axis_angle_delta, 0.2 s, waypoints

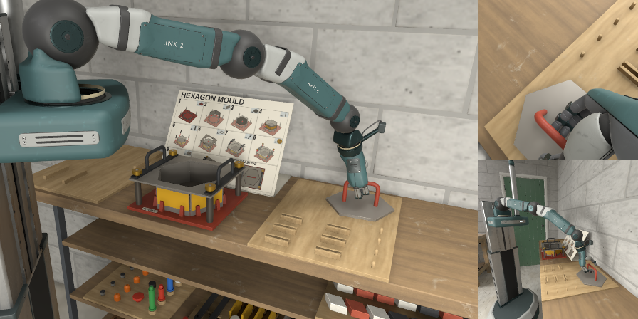R 791 239 82, 56 58 -58, -18 -60 -78, 33, tips 15 23 124, 21 71 125, 4 71 125. Base. Camera 187 -750 553, 21 91 -35, 98 -22 3

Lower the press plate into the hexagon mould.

position: 0.0 0.0 0.0; gripper: 2.8; thumb: 0.0 0.4 0.0; index: 0.0 -0.4 0.0; middle: 0.0 -0.5 0.0
base: 0.0 0.0 0.0
